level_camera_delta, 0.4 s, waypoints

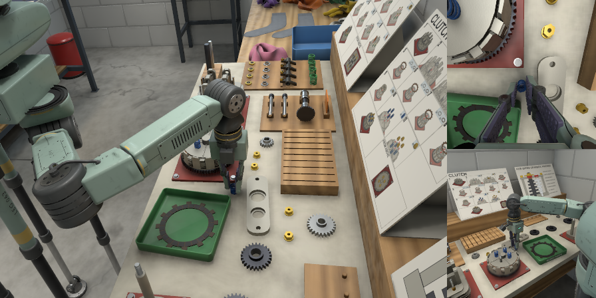R -35 655 707, 0 100 0, 99 0 -15, 16. Base. Camera 691, -6 61 79, 100 9 0

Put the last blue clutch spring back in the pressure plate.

R455394584500500500484 B500500500
